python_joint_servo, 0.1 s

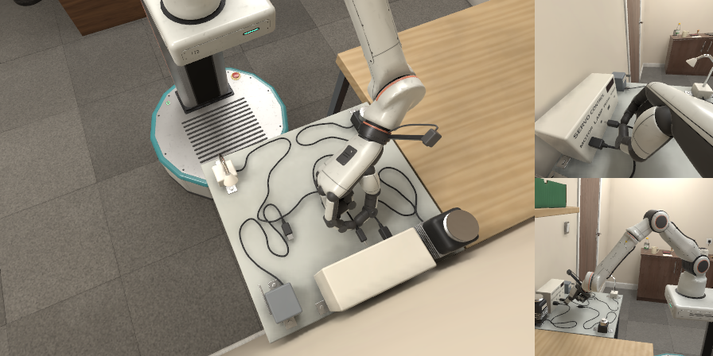R joints -23 46 94 127 -63 21, 756 80 843, 63 -5 -78, -8 -100 0, 0, tips 25 55 155, 27 75 157, 9 63 90, -14 61 80, -31 59 73. Torso joints 516. Base. Camera 828 -164 1537, -34 17 -92, 45 89 0
arm.servo_j([-0.405, 0.800, 1.648, 2.209, -1.108, 0.359])
arm.gripper.move(0.000)
arm.move_thumb(0.025, 0.055, 0.155)
arm.move_index(0.027, 0.075, 0.157)
arm.move_middle(0.009, 0.063, 0.090)
arm.move_ring(-0.014, 0.061, 0.080)
arm.move_little(-0.031, 0.059, 0.073)
torso.move(0.516)
base.move(0.000, 0.000, 0.000)

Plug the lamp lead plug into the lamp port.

arm.servo_j([-0.404, 0.805, 1.639, 2.213, -1.110, 0.354])
arm.move_thumb(0.025, 0.059, 0.153)
arm.move_index(0.027, 0.071, 0.155)
